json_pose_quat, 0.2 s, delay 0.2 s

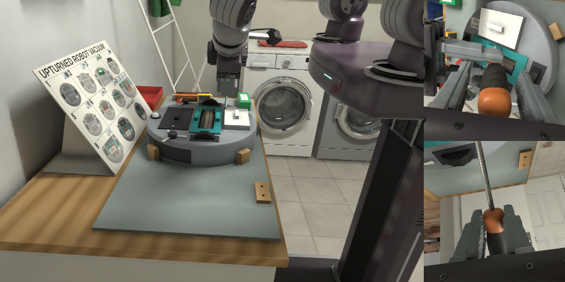R 371 -1 216, 1 71 -70, -100 1 -1, 26. L 370 26 242, -1 -66 -75, 1 75 -66, 60. Base. Camera 389 731 436, 2 -89 -46, -100 -4 3
{"right": {"position": [0.371, -0.001, 0.216], "rotation": [0.277, -0.648, 0.656, 0.270], "gripper": 0.026}, "left": {"position": [0.370, 0.026, 0.242], "rotation": [0.003, -0.007, -0.936, 0.352], "gripper": 0.060}, "base": [0.000, 0.000, 0.000]}

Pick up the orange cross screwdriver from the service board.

{"right": {"position": [0.370, -0.001, 0.216], "rotation": [0.277, -0.649, 0.656, 0.269], "gripper": 0.016}, "left": {"position": [0.369, 0.026, 0.241], "gripper": 0.026}}
